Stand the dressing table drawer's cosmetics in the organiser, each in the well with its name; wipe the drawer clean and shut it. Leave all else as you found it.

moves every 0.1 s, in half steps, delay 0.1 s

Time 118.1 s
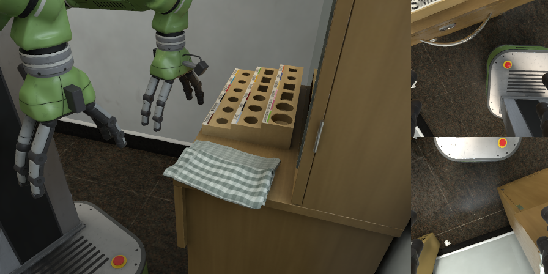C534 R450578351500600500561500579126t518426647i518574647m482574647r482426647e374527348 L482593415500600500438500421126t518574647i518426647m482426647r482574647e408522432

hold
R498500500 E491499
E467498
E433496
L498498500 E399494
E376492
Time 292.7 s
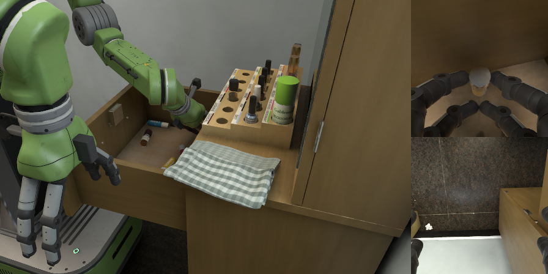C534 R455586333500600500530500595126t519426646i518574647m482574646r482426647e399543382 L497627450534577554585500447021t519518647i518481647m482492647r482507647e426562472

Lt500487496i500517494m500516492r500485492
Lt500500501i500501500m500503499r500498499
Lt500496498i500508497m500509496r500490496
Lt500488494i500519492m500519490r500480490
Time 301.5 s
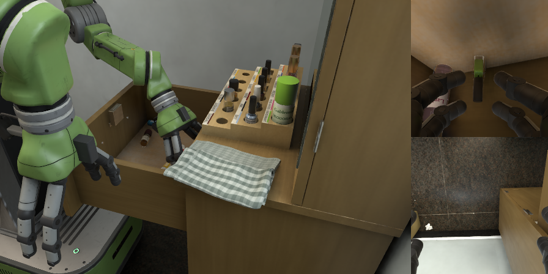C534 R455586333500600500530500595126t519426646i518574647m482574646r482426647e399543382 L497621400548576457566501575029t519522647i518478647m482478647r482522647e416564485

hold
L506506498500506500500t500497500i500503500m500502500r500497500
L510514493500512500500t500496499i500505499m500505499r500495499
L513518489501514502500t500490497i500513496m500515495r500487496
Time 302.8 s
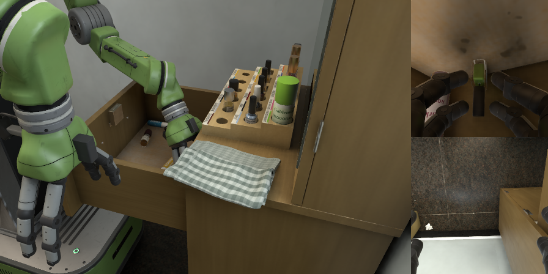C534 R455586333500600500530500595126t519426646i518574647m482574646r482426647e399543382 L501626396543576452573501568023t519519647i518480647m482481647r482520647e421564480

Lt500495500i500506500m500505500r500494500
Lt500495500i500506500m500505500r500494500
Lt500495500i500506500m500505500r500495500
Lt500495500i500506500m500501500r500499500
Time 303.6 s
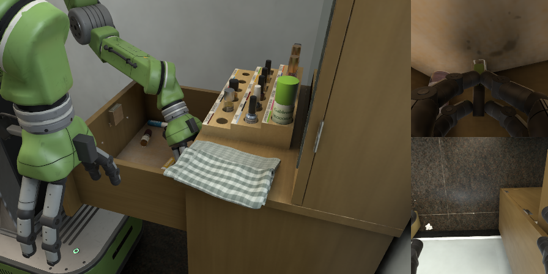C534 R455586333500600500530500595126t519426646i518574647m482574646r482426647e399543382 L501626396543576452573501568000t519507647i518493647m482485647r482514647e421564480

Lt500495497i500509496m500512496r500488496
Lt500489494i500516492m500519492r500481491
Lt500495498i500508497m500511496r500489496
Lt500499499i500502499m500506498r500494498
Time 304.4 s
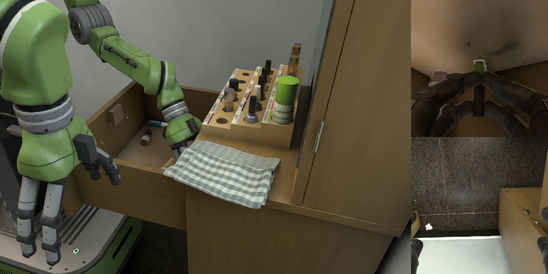C534 R455586333500600500530500595126t519426646i518574647m482574646r482426647e399543382 L501626396543576452573501568000t519508646i518495646m482487647r482512647e421564480

L473490508500498500500
L457494516500494500500
L447496517500490500500
L443498518500486500500t500497500i500503499
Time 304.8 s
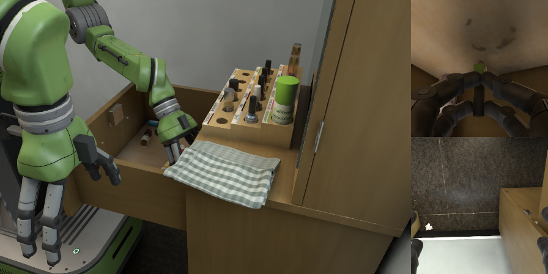C534 R455586333500600500530500595126t519426646i518574647m482574646r482426647e399543382 L495625398545577454571501570000t519508646i518495646m482487647r482512647e417564483

L442498516500480500500
L442500514500474500500t500497499
L441500512498470501500
L449500512497470499500
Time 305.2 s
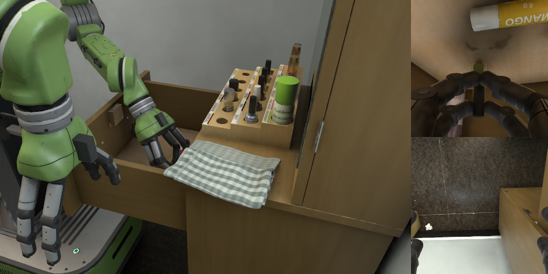C534 R455586333500600500530500595126t519426646i518574647m482574646r482426647e399543382 L483625401551577462559501581000t519507646i518494646m482487647r482512647e411565489

L461502510499474498500t500498499
L475504508500482500500
L489506504
L498506501
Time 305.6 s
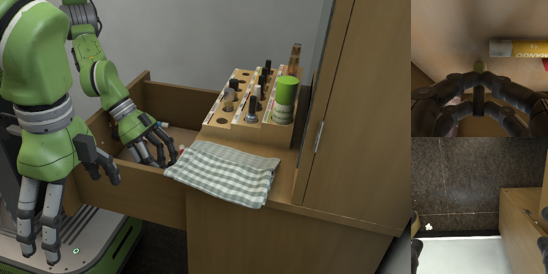C534 R455586333500600500530500595126t519426646i518574647m482574646r482426647e399543382 L476626403557576470545501589000t519507646i518494646m482487647r482512647e409565492

hold
hold
hold
Lt500500499i500501499m500505498r500495498
Lt500506500i500494500m500499499r500502499
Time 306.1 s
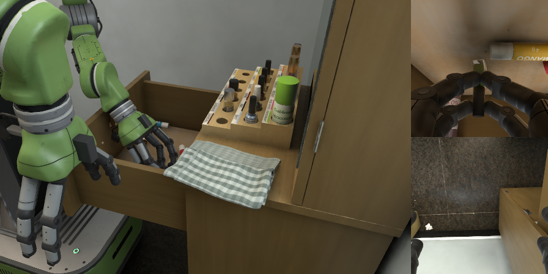C534 R455586333500600500530500595126t519426646i518574647m482574646r482426647e399543382 L476626403557576470545501589000t519507646i518494646m482487647r482512647e409565491

Lt500513501i500485501m500492500r500509500
Lt500515501i500483501m500490500r500511500
Lm500491500
Lm500495500
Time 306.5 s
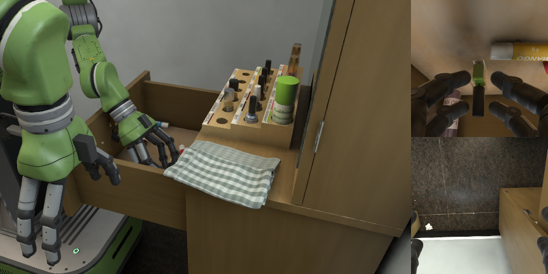C534 R455586333500600500530500595126t519426646i518574647m482574646r482426647e399543382 L476626403557576470546501589024t519521647i518481647m482479647r482521647e409565491

hold
hold
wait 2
L497478503
L497458503503498503500
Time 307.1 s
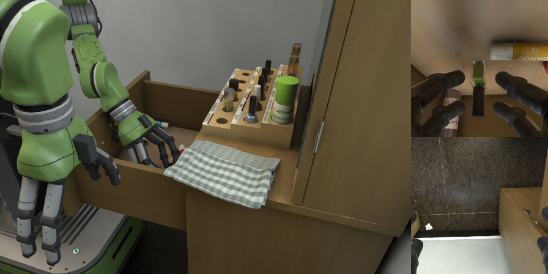C534 R455586333500600500530500595126t519426646i518574647m482574646r482426647e399543382 L476626403557576470546501589031t519524647i518477647m482476647r482524647e409565491

L511446496515500514500
L526446488526502530500
L531460484528504542500
L526480488523504545500
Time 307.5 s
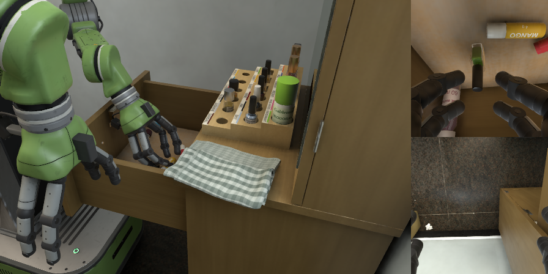C534 R455586333500600500530500595126t519426646i518574647m482574646r482426647e399543382 L478617403549584477546498589031t519524647i518477647m482476647r482524647e412563485

L518492492514502538500
L511494494508502527500
L504494499
hold
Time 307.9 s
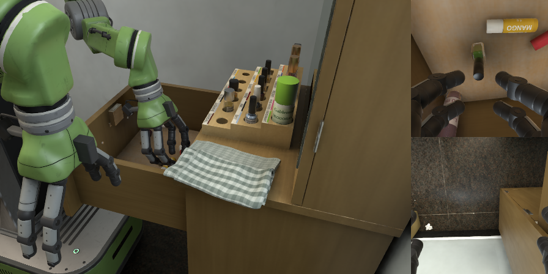C534 R455586332500600500530500595126t519426646i518574647m482574646r482426647e399543382 L481615400525596486548500588031t519524647i518477647m482476647r482524647e422558473

L499498503501500502500
hold
hold
L502508499499494498500t500497500i500503500m500503500r500496500
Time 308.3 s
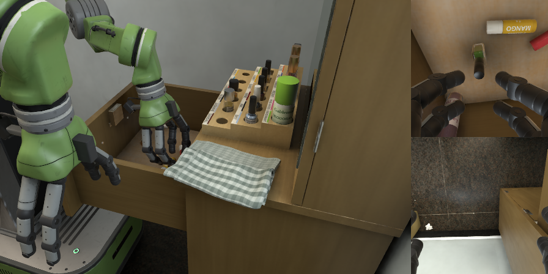C534 R455586333500600500530500595126t519426646i518574647m482574646r482426647e399543382 L481615400523597487548500587031t519524647i518477647m482476647r482524647e423557472

L506518498501490497500t500496499i500505499m500504499r500495498
L508524498501488497500t500490497i500513496m500513496r500486495
L508524498502492499500t500498499i500502499m500502499r500497499
L506522498500496500500t500494498i500509497m500509497r500490497
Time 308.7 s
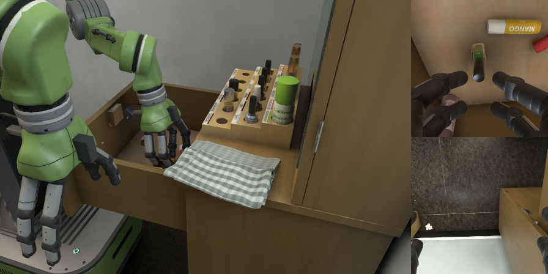C534 R455586333500600500530500595126t519426646i518574647m482574646r482426647e399543382 L482618400524596489543499590021t519519646i518482646m482481646r482518645e424557470

L506518498t500503501i500495502m500496502r500505502
L503512501t500503502r500505502
Lt500504502
hold
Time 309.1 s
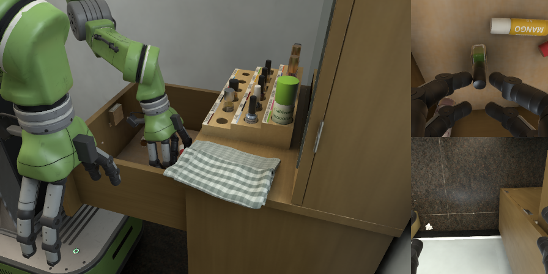C534 R455586333500600500530500595126t519426646i518574647m482574646r482426647e399543382 L484622399524596490542499591019t519518646i518483646m482483646r482516645e425557469

hold
Lt500495500i500504500m500504500r500496500
hold
Lt500495500i500504500m500504500r500495500
Lt500495500i500504500m500504500r500496500
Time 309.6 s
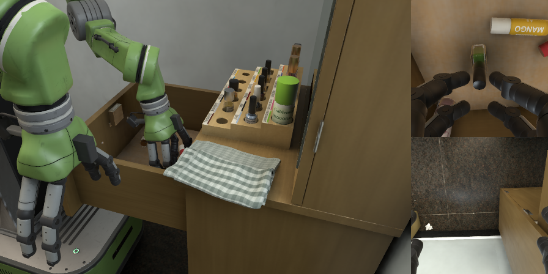C534 R455586333500600500530500595126t519426646i518574647m482574646r482426647e399543382 L484622399525596490542499591017t519516647i518483646m482483646r482517646e425557469

Lt500495500i500504500m500504500r500496500
Lt500495500i500504500m500504500r500495500
Lt500500499i500499500m500504500r500495500
Lt500501499m500504500r500495500
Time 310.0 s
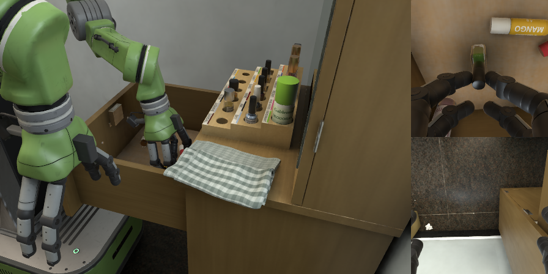C534 R455586333500600500530500595126t519426646i518574647m482574646r482426647e399543382 L484622399525596490542499591011t519512647i518485647m482488646r482512646e425557469

Li500500499m500504500r500495500
Lm500504500r500495500
Lm500505500
Lt500497499i500505499m500504498r500495498
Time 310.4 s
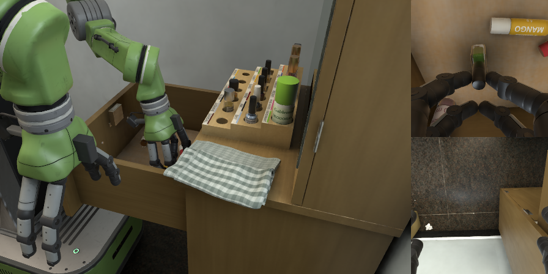C534 R455586333500600500530500595126t519426646i518574647m482574646r482426647e399543382 L484622399525596490542499591013t519513646i518485646m482492647r482506647e425557469

Lt500489496i500516494m500515493r500485492
Lt500482492i500525488m500524486r500476485
Lt500481491i500526487m500526485r500474484
Li500526487
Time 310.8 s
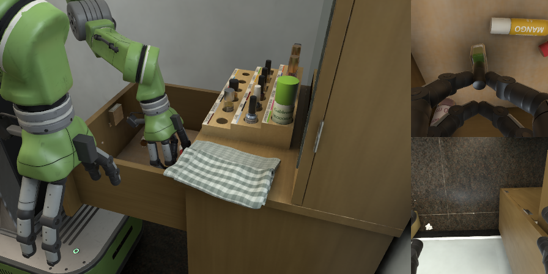C534 R455586333500600500530500595126t519426646i518574647m482574646r482426647e399543382 L484622399525596490542499591008t519511646i518487646m482494646r482505646e425557469

Lm500525485
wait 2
L503480510500498500500
L509458520502496499500
L516434537504490499500
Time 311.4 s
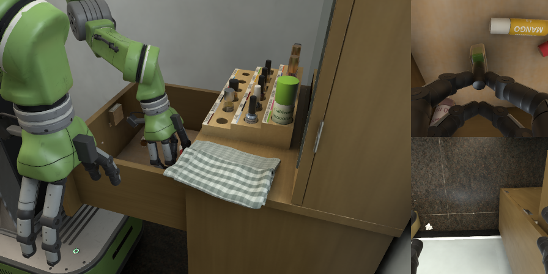C534 R455586333500600500530500595126t519426646i518574647m482574646r482426647e399543382 L484621400525596490541499591008t519511646i518487646m482494646r482504646e424557470

L523420554506482500500
L526412563511470501500
L529412564513462500500
L530412562514456498500
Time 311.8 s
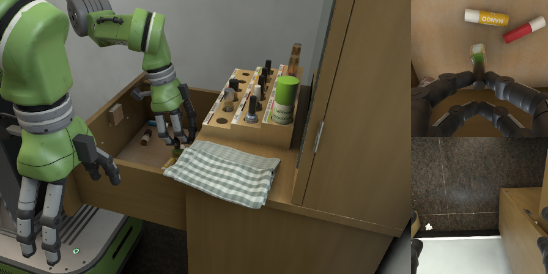C534 R455586333500600500530500595126t519426646i518574647m482574646r482426647e399543382 L488606410526597497530495595008t519511646i518487646m482494646r482504646e425555472

L532414563515450495500
L537416564512448492500
L543418562508450491500
L549420562503452491500
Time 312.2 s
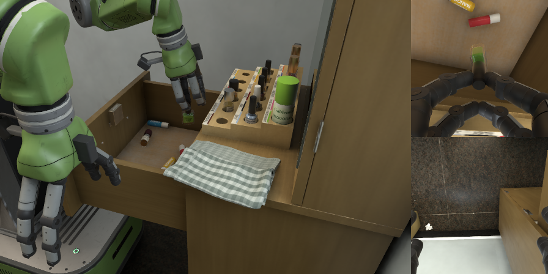C534 R455586333500600500530500595126t519426646i518574647m482574646r482426647e399543382 L495588423527595514497487599008t519511646i518487646m482494646r482504646e429548470

L557422562501452491500
L565428559498452492500
L572434557493450492500
L581444556489448493500
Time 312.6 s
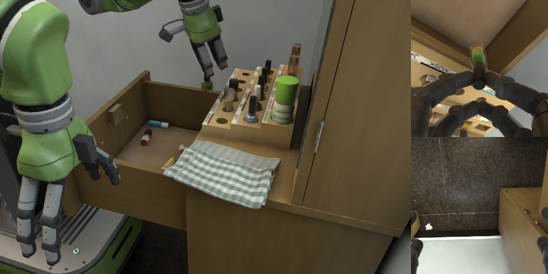C534 R455586333500600500530500595126t519426646i518574647m482574646r482426647e399543382 L507573435526594523463488592008t519511646i518487646m482494646r482504646e436539469

L586454555488444495500
L591466555487442498500
L594478552487442498500
L592496545489452499500e581462504
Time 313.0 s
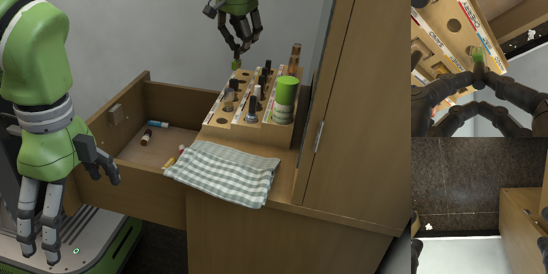C534 R455586333500600500530500595126t519426646i518574647m482574646r482426647e398543382 L525563446519595525430496571008t519511646i518487646m482494646r482504646e450528469

L583508537491462499500e573472504
Re502494499 L561516527493476498500e554486504
L538514515
L517510507499498498500
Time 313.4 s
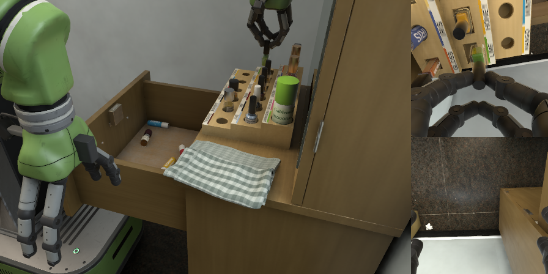C534 R455586333500600500530500595126t519426646i518574647m482574646r482426647e398543382 L542564454511597523412499548008t519511646i518487646m482494646r482504646e465521469

hold
hold
hold
hold
